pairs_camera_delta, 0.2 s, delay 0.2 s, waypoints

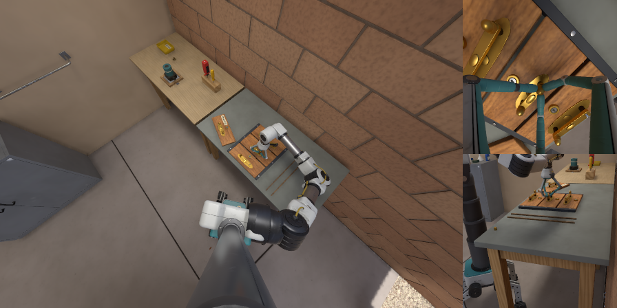R 215 -7 1179, 0 37 93, -60 75 -29, 11, tips 0 -11 166, 11 6 167, -10 7 167. Base. Camera 1125, 0 -36 -93

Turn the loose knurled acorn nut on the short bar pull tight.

position x=+1 y=+1 z=-1 rotation rx=+0.4 ry=+12.1 rz=+30.7 grip=-11 thumb thumb_x=+0 thumb_y=+13 thumb_z=-7 index index_x=-22 index_y=-7 index_z=-14 middle middle_x=+15 middle_y=-15 middle_z=-13 | base forward=+0 left=+0 turn_left=+0.0
